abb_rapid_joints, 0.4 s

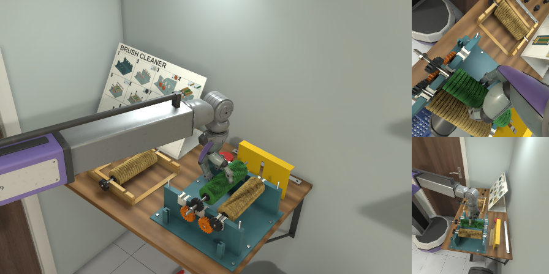R joints 17 88 288 -3 -87 -107, 770 -268 132, 0 -64 -77, 0 77 -64, 50, tips 15 14 122, 24 78 123, 6 79 123, -8 29 64, -17 31 56. Torso joints 688. Base. Camera -12 -762 955, 66 47 -59, 61 -79 5
MoveAbsJ [17.1,87.8,288.0,-2.7,-86.9,-106.6], vmax, fine, tool0;
g_MoveTo 49.7;
Set_thumb [15.0,13.8,122.2];
Set_index [24.1,78.5,123.2];
Set_middle [5.9,78.5,123.2];
Set_ring [-8.2,28.7,64.3];
Set_little [-17.0,31.4,56.4];
Set_torso [687.9];
Set_base [0.0,0.0,0.0];

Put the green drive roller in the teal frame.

MoveAbsJ [17.1,86.9,286.5,-2.6,-85.5,-107.0], vmax, fine, tool0;
g_MoveTo 34.6;
Set_thumb [15.0,25.8,120.2];
Set_index [23.6,71.4,122.9];
Set_middle [5.5,69.4,121.2];
Set_ring [-7.7,29.1,63.6];
Set_little [-16.3,31.5,57.2];
Set_base [-0.1,0.0,0.0];
